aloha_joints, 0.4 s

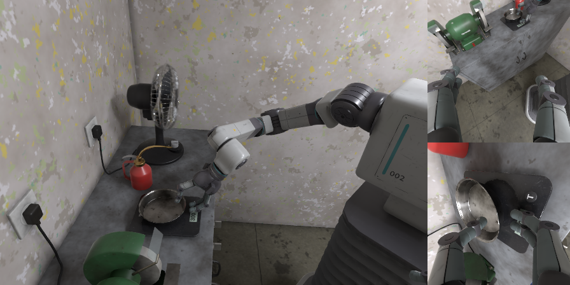R joints -19 53 24 120 -148 78 46, 461 -519 960, 50 -36 -79, -64 46 -61, 40, tips 0 -29 146, 12 28 146, -12 28 147. L joints 46 42 -26 119 -97 80 -119, 454 63 1187, 28 -70 -66, -96 -20 -19, 126, tips 0 75 145, 12 -74 147, -12 -74 147. Torso joints 321. Camera 847 -21 1610, -59 -59 -55, -73 68 5
[0.794, 0.734, -0.454, 2.082, -1.702, 1.399, -2.085, 1.00, 0.000, 0.075, 0.145, 0.012, -0.074, 0.147, -0.012, -0.074, 0.147, -0.324, 0.919, 0.427, 2.101, -2.591, 1.365, 0.808, 0.32, 0.000, -0.029, 0.146, 0.012, 0.028, 0.146, -0.012, 0.028, 0.147, 0.321]

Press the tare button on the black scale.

[0.794, 0.734, -0.454, 2.082, -1.702, 1.399, -2.084, 1.00, 0.000, 0.075, 0.145, 0.012, -0.074, 0.147, -0.012, -0.074, 0.147, -0.374, 0.989, 0.507, 2.148, -2.506, 1.402, 0.675, 0.32, 0.000, -0.029, 0.146, 0.012, 0.028, 0.146, -0.012, 0.028, 0.147, 0.321]
